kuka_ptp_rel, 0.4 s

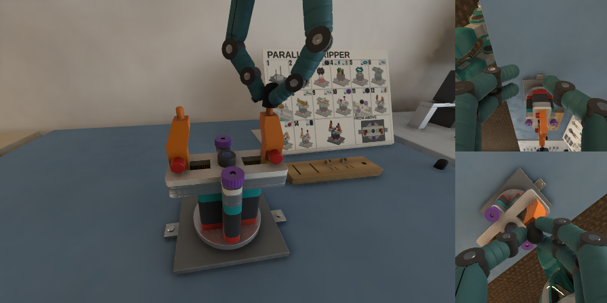R joints 92 50 -60 114 -81 101 35, 376 -90 218, -5 -3 -100, -65 -76 5, 7, tips 0 -11 145, 12 12 146, -12 12 146. L joints 78 97 -58 128 -64 73 45, 343 253 224, 0 -31 -95, 100 -7 2, 26, tips 0 22 145, 12 -21 146, -12 -21 146. Torso joints 473. Base. Head -9 30. Camera 197 -15 249, 85 -14 -51, -16 -99 0

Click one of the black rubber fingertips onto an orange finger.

R: PTP_REL {A1 0.05, A2 0.06, A3 -1.69, A4 0.22, A5 -0.73, A6 -1.10, A7 -0.02}
R: GRIP(0.0)
R: SET_thumb({thumb_x 0.0, thumb_y 1.0, thumb_z -0.1})
R: SET_index({index_x 0.0, index_y -0.6, index_z -1.2})
L: PTP_REL {A1 0.11, A2 0.00, A3 0.07, A4 0.00, A5 0.04, A6 0.07, A7 0.05}
L: GRIP(25.2)
